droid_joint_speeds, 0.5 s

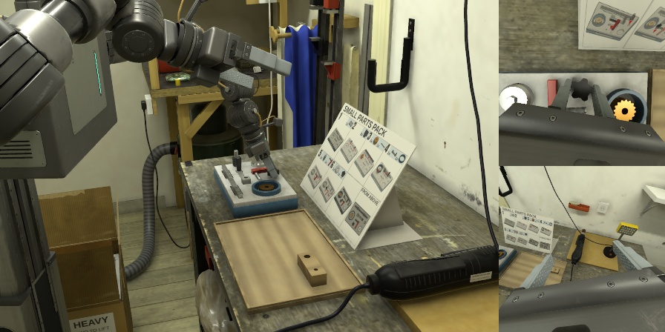R joints 114 60 -74 142 -71 -20 -52, 514 -237 534, 82 37 -43, 53 -78 34, 110. L joints 79 66 -116 102 -35 -25 -58, 506 473 70, 41 4 -91, 9 -100 0, 38. Torso joints 930. Camera 549 -1079 722, -7 92 -38, 100 6 -4

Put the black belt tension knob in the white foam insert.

[0.00, 0.00, 0.00, 0.00, 0.00, 0.00, 0.00, 0.00, 0.00, 0.00, 0.00, 0.00, 0.00, 0.00, 0.00, 0.55, 0.000]
